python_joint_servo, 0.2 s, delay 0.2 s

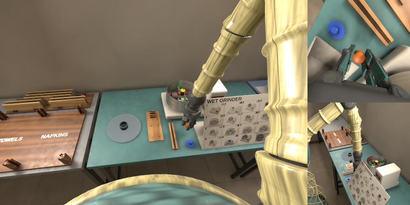R joints 130 11 1 123 -49 -10 -75, 585 -271 917, 0 1 -100, 90 43 1, 29. Torso joints 767. Base. Camera 131 -10 1616, 68 -8 -72, -12 -99 0
arm.servo_j([2.274, 0.196, 0.012, 2.148, -0.851, -0.173, -1.311])
arm.gripper.move(0.029)
torso.move(0.767)
base.move(0.000, 0.000, 0.000)

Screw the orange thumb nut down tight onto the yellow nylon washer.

arm.servo_j([2.454, 0.328, 0.114, 2.140, -0.816, -0.441, -1.473])
arm.gripper.move(0.024)
